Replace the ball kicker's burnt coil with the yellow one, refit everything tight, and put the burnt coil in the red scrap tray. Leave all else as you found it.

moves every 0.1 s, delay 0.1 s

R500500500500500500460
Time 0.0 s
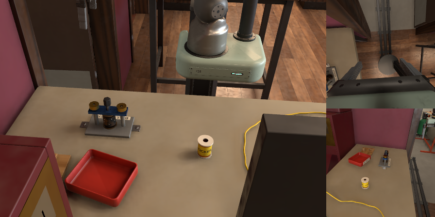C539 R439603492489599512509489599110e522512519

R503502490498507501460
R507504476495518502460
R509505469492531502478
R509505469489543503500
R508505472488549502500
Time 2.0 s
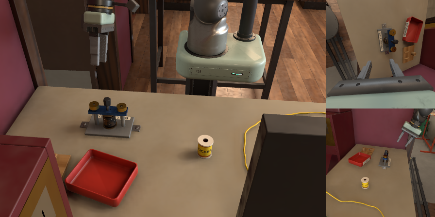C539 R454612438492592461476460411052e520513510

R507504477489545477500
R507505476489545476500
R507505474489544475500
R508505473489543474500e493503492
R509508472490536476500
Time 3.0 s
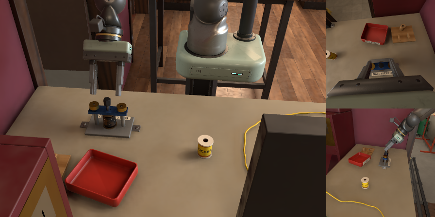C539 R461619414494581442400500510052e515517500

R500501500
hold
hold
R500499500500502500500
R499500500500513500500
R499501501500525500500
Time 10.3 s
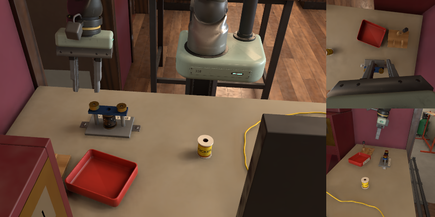C539 R456606400493598483401492491034e518528475

R534542534513486496500
R526546526510488497500
R515542515506493498500
R506533506
R501519502e494505495
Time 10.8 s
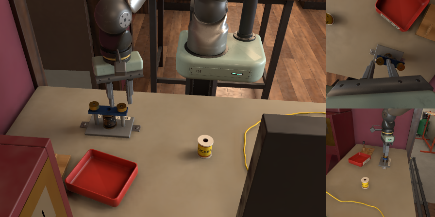C539 R470629414500600500404500471034e522527474

R501507500
R500501500500500500500
R500501499
hold
R500500500
hold
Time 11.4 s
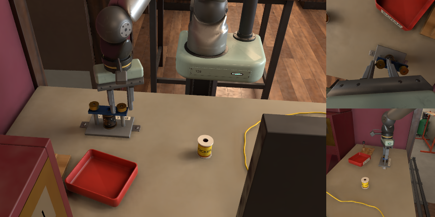C539 R470631414500600500404500471034e521528474

hold
R500500500500500500466
hold
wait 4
R500500500500477500500
R500500500500453500500
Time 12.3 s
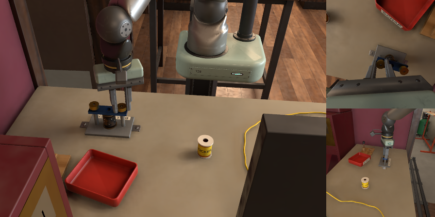C539 R470631414500600500406500467023e520527475

R500500500500446500500
R500500500500446500500
R499500500500446500500
R499500500500446500500
R499500499500446500500
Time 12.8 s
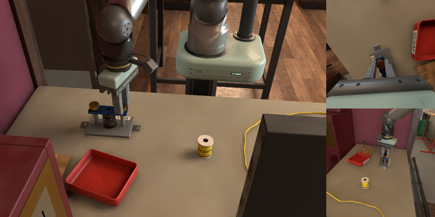C539 R470631414500600500480500402023e514526479

R499500499500445500500
R499500499500445500500
R499500499500446500500
R499500499500446500500
R499500499500446500500
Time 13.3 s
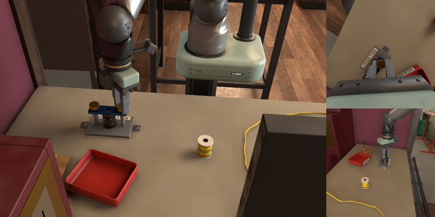C539 R470631414500600500567500426023e510526482

R499500498500446500500e485502507
R499500498500446500500
R500500498500445500500
R500500498500445500500
R500500498500446500500
